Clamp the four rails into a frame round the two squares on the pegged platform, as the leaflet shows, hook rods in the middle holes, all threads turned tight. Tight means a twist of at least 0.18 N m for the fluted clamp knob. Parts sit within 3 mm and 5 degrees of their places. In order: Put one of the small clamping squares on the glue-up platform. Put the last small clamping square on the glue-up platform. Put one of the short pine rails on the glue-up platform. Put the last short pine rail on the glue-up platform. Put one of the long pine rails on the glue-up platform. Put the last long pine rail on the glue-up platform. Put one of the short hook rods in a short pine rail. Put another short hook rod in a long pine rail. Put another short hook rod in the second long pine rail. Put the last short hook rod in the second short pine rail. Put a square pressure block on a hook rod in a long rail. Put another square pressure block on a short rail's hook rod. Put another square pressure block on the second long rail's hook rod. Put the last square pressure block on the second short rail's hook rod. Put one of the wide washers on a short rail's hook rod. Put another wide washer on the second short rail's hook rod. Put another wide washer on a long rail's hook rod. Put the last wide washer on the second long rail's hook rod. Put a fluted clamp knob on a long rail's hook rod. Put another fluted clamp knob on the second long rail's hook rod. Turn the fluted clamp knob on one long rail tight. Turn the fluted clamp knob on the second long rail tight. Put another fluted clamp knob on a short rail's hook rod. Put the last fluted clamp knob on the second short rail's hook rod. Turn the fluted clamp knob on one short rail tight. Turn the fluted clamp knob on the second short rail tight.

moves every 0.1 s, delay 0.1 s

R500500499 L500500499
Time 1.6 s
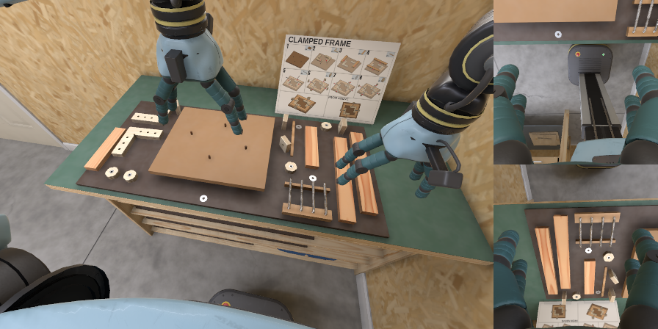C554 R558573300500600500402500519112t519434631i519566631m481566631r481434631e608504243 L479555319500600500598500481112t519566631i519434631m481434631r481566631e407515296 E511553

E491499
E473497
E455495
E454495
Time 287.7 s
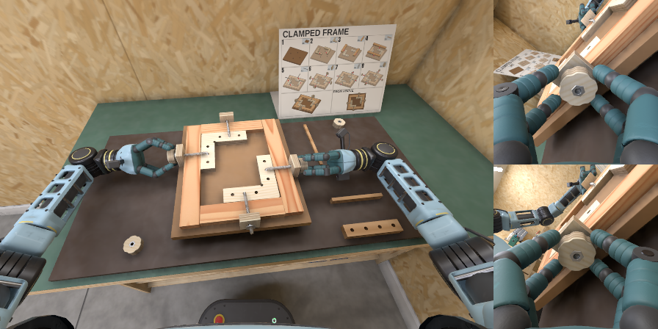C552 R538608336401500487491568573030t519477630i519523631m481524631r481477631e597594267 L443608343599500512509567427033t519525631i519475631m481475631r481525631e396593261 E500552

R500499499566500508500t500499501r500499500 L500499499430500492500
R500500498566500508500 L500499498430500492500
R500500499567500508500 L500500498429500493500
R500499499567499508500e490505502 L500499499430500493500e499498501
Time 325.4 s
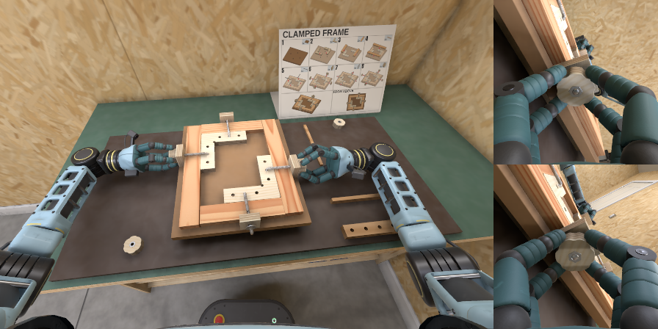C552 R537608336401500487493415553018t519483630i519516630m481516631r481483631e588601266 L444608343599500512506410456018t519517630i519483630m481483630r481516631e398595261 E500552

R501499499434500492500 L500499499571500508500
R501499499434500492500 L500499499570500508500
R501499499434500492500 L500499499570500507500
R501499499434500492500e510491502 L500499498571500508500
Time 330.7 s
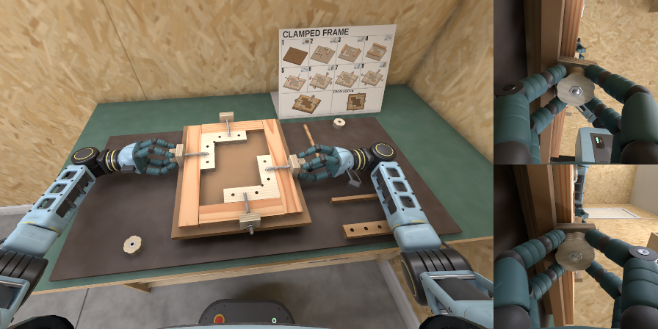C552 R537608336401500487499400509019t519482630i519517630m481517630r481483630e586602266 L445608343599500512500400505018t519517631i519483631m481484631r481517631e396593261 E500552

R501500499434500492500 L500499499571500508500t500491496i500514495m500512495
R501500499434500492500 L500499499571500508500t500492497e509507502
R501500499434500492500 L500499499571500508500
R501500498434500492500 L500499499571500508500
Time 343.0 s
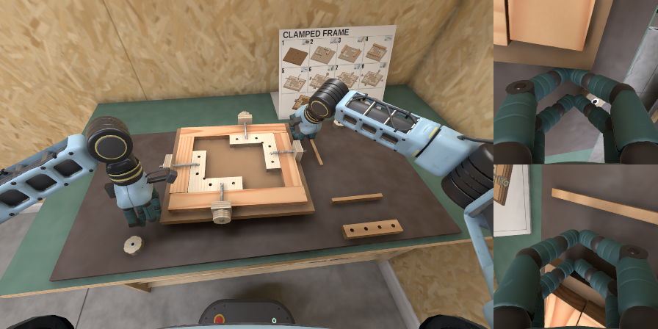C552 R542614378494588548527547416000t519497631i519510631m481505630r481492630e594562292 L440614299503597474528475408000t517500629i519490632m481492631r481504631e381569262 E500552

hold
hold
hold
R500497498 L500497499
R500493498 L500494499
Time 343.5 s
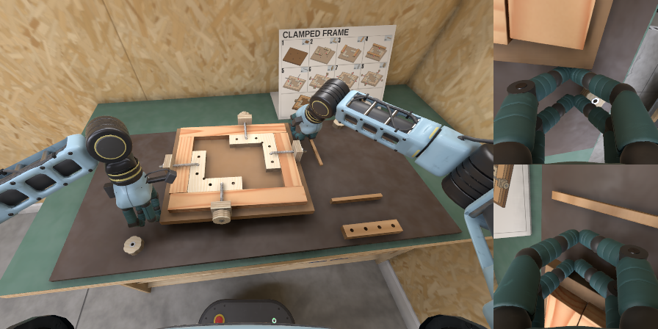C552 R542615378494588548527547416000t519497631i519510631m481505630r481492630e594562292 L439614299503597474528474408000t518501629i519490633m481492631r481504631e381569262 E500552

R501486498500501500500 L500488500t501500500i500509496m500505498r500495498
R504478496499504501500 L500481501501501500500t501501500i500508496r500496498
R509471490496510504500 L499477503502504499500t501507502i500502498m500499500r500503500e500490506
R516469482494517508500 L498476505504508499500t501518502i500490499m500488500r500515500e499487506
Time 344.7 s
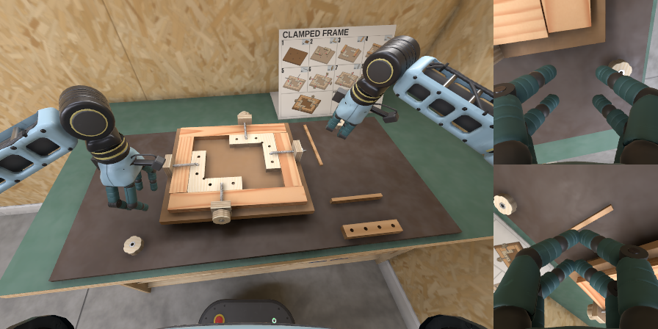C552 R562592356497596526444520420000t519497631i519510631m481505630r481492630e609554281 L436602309501600491492491401039t518528631i519473631m481473631r481527631e380563264 E500552

R535479459486545506500 L497497509506511500500
R535479459486545505500 L498498506504508500500
R533480462487542503500
R529482467488537502500
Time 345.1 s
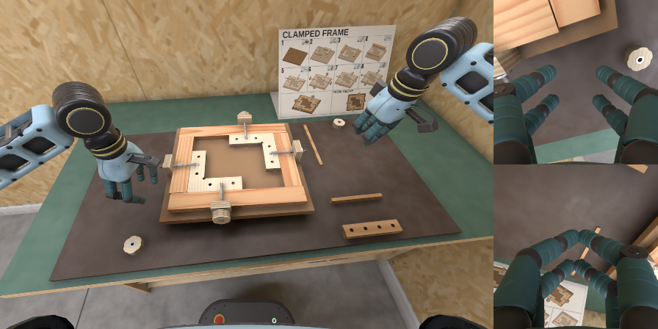C552 R575585341499599512409504460000t519497631i519510631m481505630r481492630e615552273 L435601313501600498476498403039t518528631i519472631m481473631r481528631e379562263 E500552

R521487475491528501500
R514492483494519500500
R507496491
R503498496498504500500
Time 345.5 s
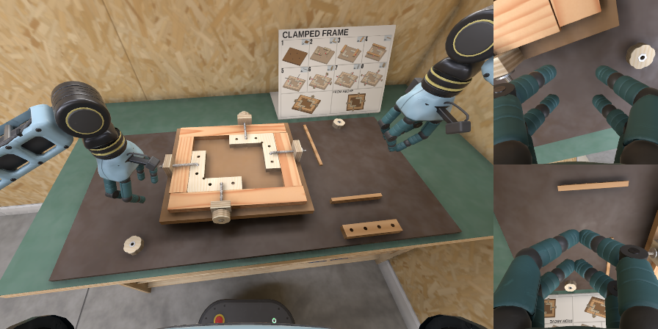C552 R583580332499600501400499496000t519497631i519510631m481505630r481492630e618550268 L435601313501600499475499403039t518528631i519472631m481473631r481528631e379562263 E500552

hold
hold
B500499501
B500495509
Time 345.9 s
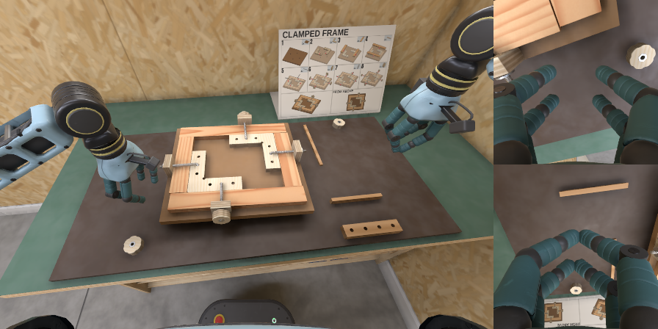C552 R584580331499600500400499499000t519497631i519510631m481505630r481492630e618550267 L435601313501600499475499403039t518528631i519472631m481473631r481528631e379562263 E500552

B499488524
B498479541
B498472555
B498467564
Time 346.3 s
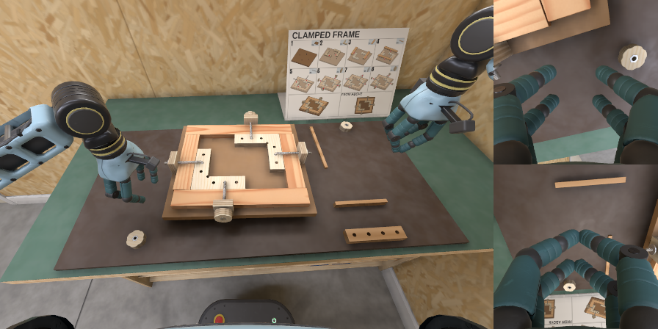C552 R584579331500600500400500499000t519497631i519510631m481505630r481492630e619550267 L435601313501600499475499403039t518528631i519472631m481473631r481528631e380562263 E500552

B499465567
B499466565
B499470558
B498476548
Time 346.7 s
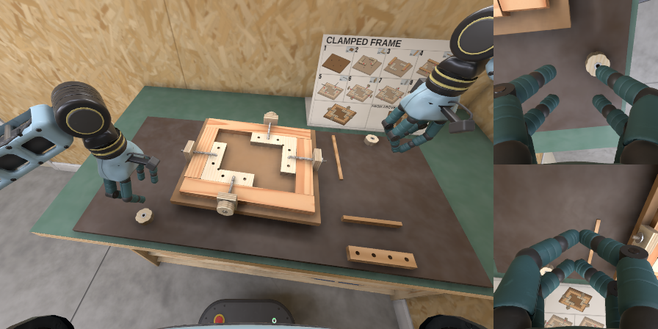C552 R584580331499600500400499499000t519497631i519510631m481505630r481492630e619550271 L435601313501600499475499403039t518528631i519472631m481473631r481528631e380562261 E500552

B499484533
B499492515
hold
Ri500496499m500496499r500504499
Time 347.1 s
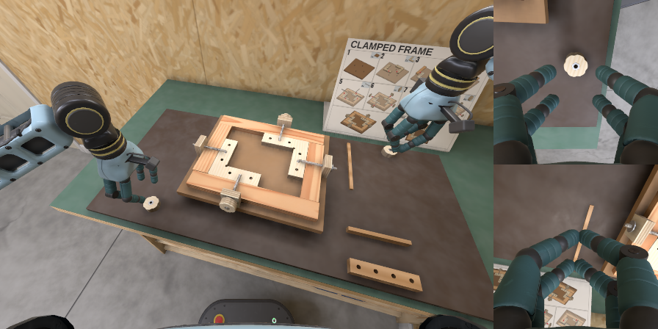C552 R584580331499600500400499499000t519497631i519510631m481505630r481492630e618550268 L435601313500600499475499403039t518528631i519472631m481473631r481528631e378562263 E500552

hold
hold
hold
Ri500497498 L500504499
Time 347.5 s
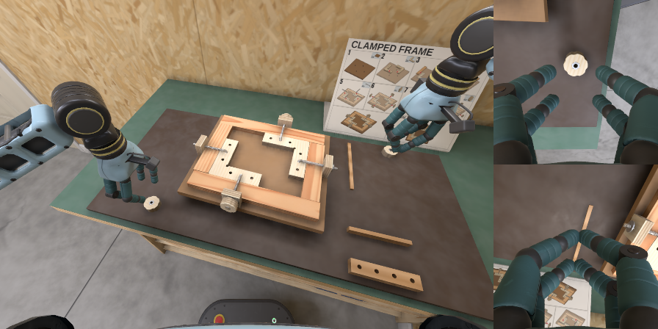C552 R584580331499600500400499499000t519497631i519510631m481505631r481492631e619550267 L435601313501600499475499403039t518528631i519472631m481473631r481528631e379562263 E500552

Rr500504498 L499509499
L498519499
L498527499501500500500
L497534498
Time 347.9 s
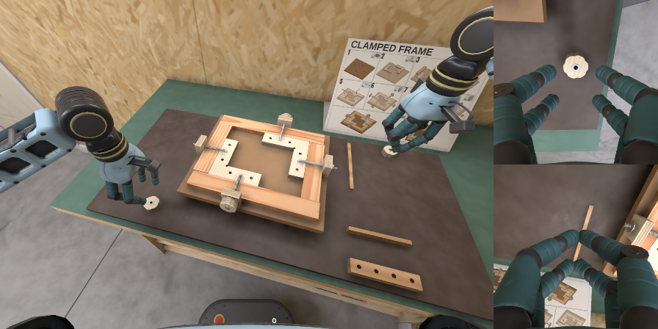C552 R584580331499600500400499499000t519497631i519510630m481505631r481492631e618550267 L435604313501600499475499403039t518528631i519472631m481473631r481528631e379563263 E500552

L498535498
Rm500497498 L498532498
L499527499
L500519499
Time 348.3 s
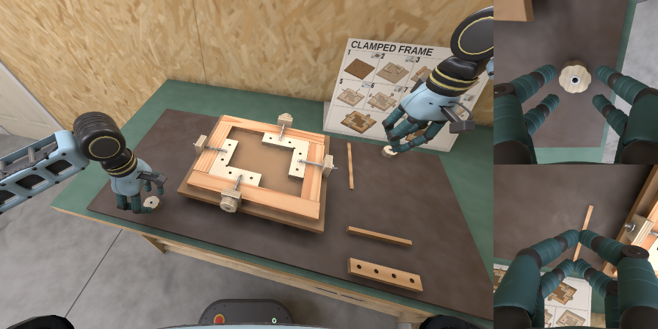C552 R584580331499600500400499499000t519497631i519510630m481505631r481492631e618550267 L434616313500600499475499403039t518528631i519472631m481473631r481528631e379565260 E500552

Rm500497499 L500511499
hold
hold
hold
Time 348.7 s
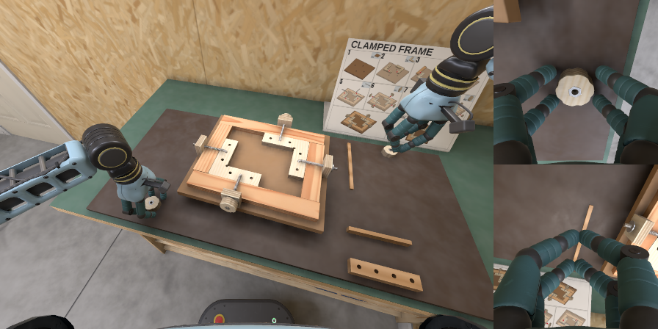C552 R584580331499600500400499499000t519497631i519510630m481505630r481492630e618550267 L434621313500600499475500403039t518528631i519472631m481473631r481528631e379567260 E500552

Lt500495500i500506500m500506500r500494500
Lt500489500i500512500m500512500r500488500
Lt500489500i500512500m500512500r500488500
Lt500499500i500503499m500503499r500497499
L500500499t500497498i500506497m500507497r500493497
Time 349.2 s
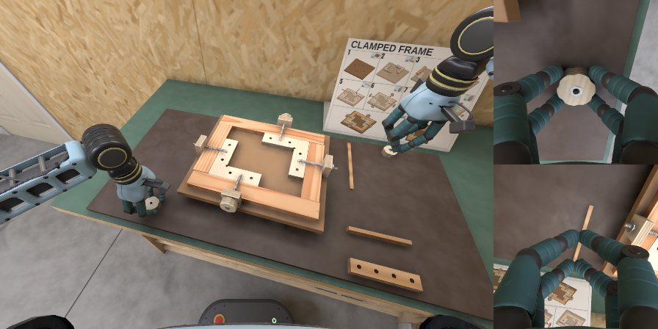C552 R584580331499600500400499499000t519497631i519510630m481505630r481492630e618550267 L434621313500600500475500403022t518519631i519481631m481481631r481519631e379567260 E500552

Lt500493497i500512495m500513495r500488495
R500500499i500497499m500497499r500503499 Lt500490497i500514495m500515495r500485495
R502502501500503500500t500495500i500502500m500503500r500498500 L499497500m500513495r500486495
R506504504500508500500t500484501i500510501m500515501r500488501 L498494500501502500500t500493498
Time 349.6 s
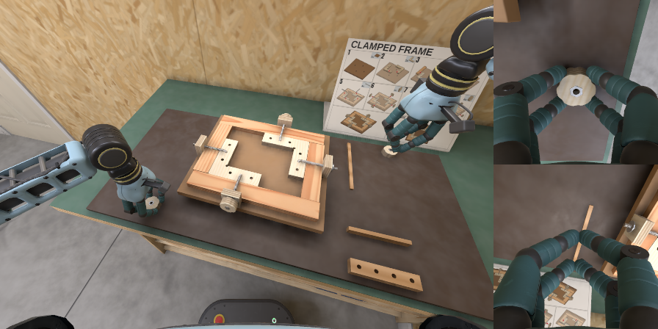C552 R584580331499600500400499499000t519497631i519510630m481505630r481492630e618550268 L434621313500600500475500403018t519518630i519483630m481484630r481517630e379567260 E500552

R512509510500516500500t500478501i500516501m500522501r500482501 L495485503501508501500
R517515515500524500500t500481500i500515500r500483500 L491476505500516501500
R523521521500532500500i500510500r500490500 L485465510500527500500
R528524526500539499500 L480457515500536500500
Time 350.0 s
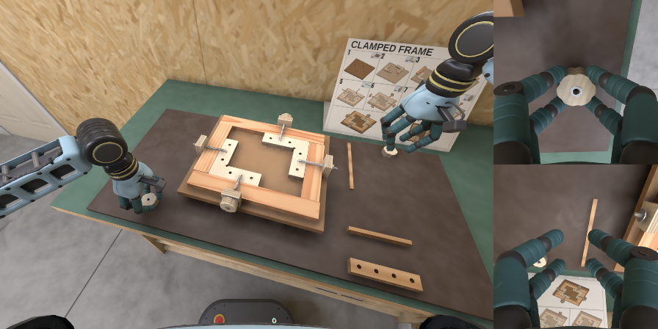C552 R588583335499600499401499516029t519477631i519523631m481522632r481478631e618551268 L432617314500600500467500406018t519517630i519483630m481484630r481517630e378565260 E500552

R530526528500542499500 L476452518500543500500
R531527529501543499500r500499500 L474450519500546501500
R531528529501544499500 L473450519500548501500
R532528529501544499500 L473450519500548501500
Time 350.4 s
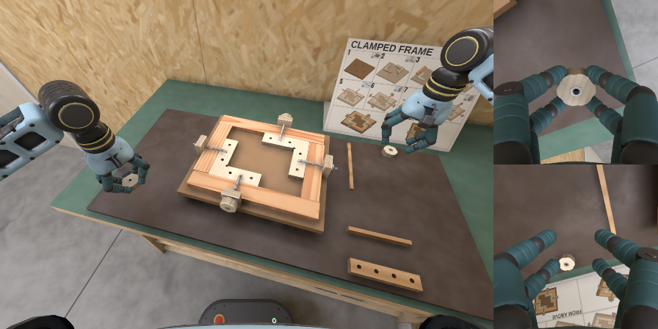C552 R596591343499600499417500555038t519473631i519527631m481527632r481474631e615553272 L426603319500600500432500427018t519517630i519483630m481484630r481517630e378560261 E500552

R532528529501544499500 L475454517500545501500e504487513
R531527528501543499500 L479459515500540501500e503484511
R528524525501539499500 L484469511500530501500e502483508
R524520522501533499500 L489479507500520501500e501485505
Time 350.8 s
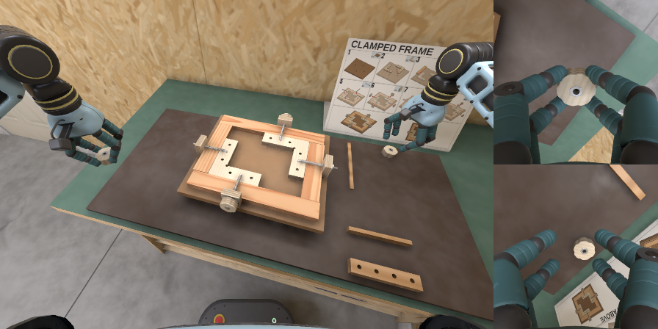C552 R609602355499600499463501593038t519473631i519527631m481527632r481473631e610556279 L415584327500600500402500481018t519517630i519483630m481484630r481517630e379555264 E500552

R517514516501524498500 L494489503500510500500
R511509510501516498500 L497496500500504500500
R505503505501509499500
hold
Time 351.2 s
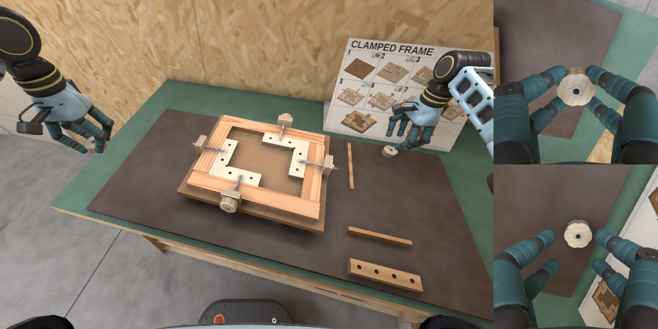C552 R615608361499600499493501600038t519473631i519527631m481527632r481473631e603556286 L413579329500600500400500499018t519517630i519483630m481484630r481517630e379551265 E500552

hold
hold
R500504499
R499509498
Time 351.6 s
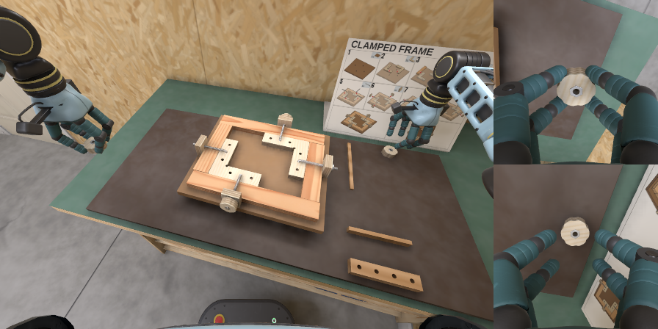C552 R616608362500600500499500600038t519473631i519527631m481527632r481473631e602556287 L413579329500600500400500499018t519517630i519483630m481484630r481517630e379551265 E500552

R499518498501500499500 L500499499
R499524497
R499527497
R499524498
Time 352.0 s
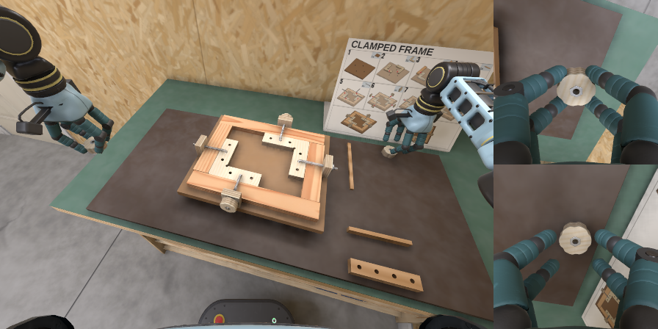C552 R616615362501600500499500600038t519473631i519527631m481527632r481473631e602558286 L413579329500600500400500499018t519517630i519483630m481484630r481517630e379551265 E500552

R499517499
R500510498
hold
R500501498
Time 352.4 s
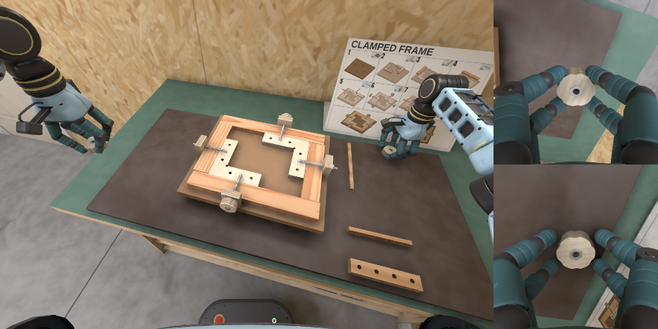C552 R616621362500600500499500600038t519473631i519527631m481527632r481473631e601561286 L413579329500600500400500499018t519517630i519483630m481484630r481517630e379551265 E500552

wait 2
Rt500511500i500488500m500487499r500512500
R499499499
Rt500511500i500488500r500511500
Rt500503499i500495498m500494498r500506498
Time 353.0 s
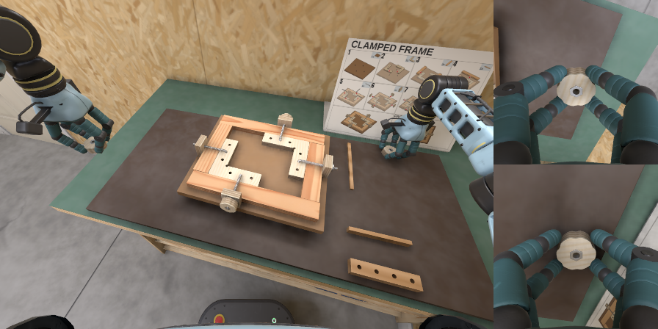C552 R616622362500600500499500600024t519480631i519520631m481520631r481480631e601561286 L413579329500600500400500499018t519517630i519483630m481484630r481517630e379551265 E500552

Rt500505498i500491496m500490496r500510496
Rt500509496i500485493m500484493r500516493
Rm500485494r500515494 L501500500500498500500
R499497498 L502501500500495499500
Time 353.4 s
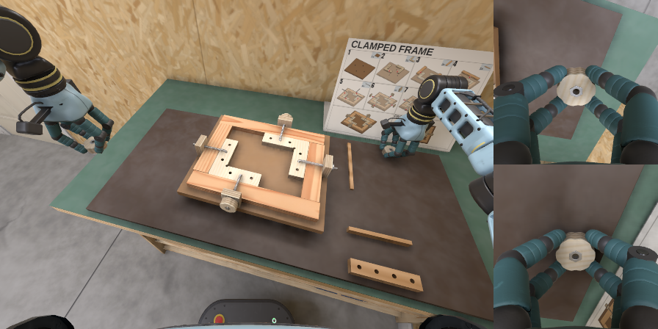C552 R616622362500600500499500600018t519483631i519517630m481516630r481483631e601561286 L413579329500600500400500499018t519517630i519483630m481484630r481517630e379551265 E500552

R495493497500500501500i500487495 L505503502500489497500
R488487494500500503500e508495494 L509506504499481494500
R478481491500500506500 L513508506498472492500
R466476486500500508500 L517510508497465490500
